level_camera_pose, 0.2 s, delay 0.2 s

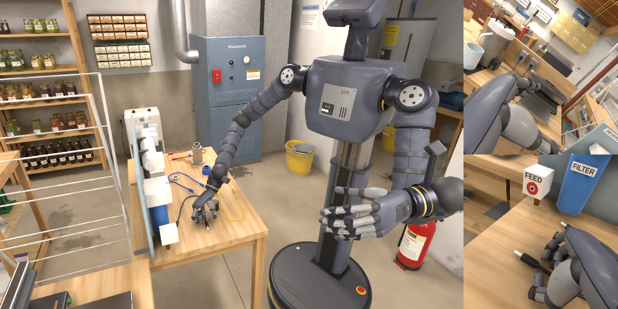R -114 767 893, 16 90 -41, -89 -5 -46, 12, tips 17 28 107, 17 66 107, 7 43 74, -10 40 66, -21 39 59. L 205 341 460, -84 24 50, 53 9 85, 96, tips 15 12 123, 21 -106 124, 4 -106 125, -13 -107 122, -28 -104 102. Base. Camera 766, 0 45 89, 100 1 0
R471692473516590459411495454012t500500500i500500500m500500500r500500500l500500500 L551585365416524550553509585096t500500500i500500500m500500500r500500500l500500500 B500500500

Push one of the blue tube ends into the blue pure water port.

R471688473516590459411495454012i501501500r500499499l501500499
